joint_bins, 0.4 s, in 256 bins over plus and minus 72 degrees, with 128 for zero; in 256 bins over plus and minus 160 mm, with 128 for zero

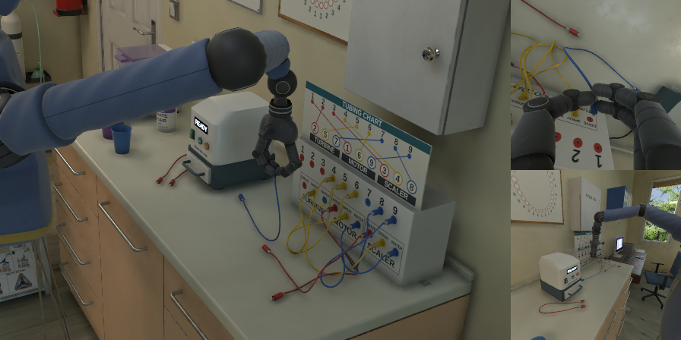R joints 120 34 -117 106 -71 20 39, 763 -162 1070, 2 5 -100, -52 85 3, 0, tips 0 -12 159, 15 3 160, -15 12 161. Torso joints 686. Base. Camera 79 -1747 1909, 33 84 -44, 94 -34 5

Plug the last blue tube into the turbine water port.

123 133 124 127 130 119 147 0 128 130 127 128 127 127 128 127 128 128 128 128 128
